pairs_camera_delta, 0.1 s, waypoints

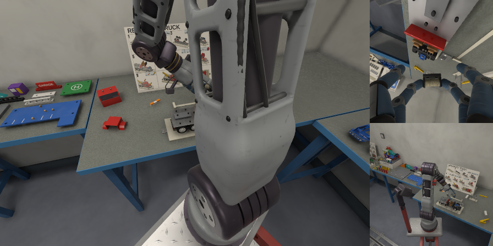R 77 -124 564, 69 38 61, -49 -37 79, 104, tips 18 -61 147, 18 59 146, -18 27 148, -18 -24 147. Base. Camera 1271, 0 -68 -73

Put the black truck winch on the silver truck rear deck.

position x=-60 y=+66 z=-10 rotation rx=+18.1 ry=+7.4 rz=+13.4 grip=+1 thumb thumb_x=+0 thumb_y=+0 thumb_z=+0 index index_x=+0 index_y=+0 index_z=+0 middle middle_x=+0 middle_y=-9 middle_z=-2 ring ring_x=+0 ring_y=+10 ring_z=-2 | base forward=+0 left=-1 turn_left=+0.0
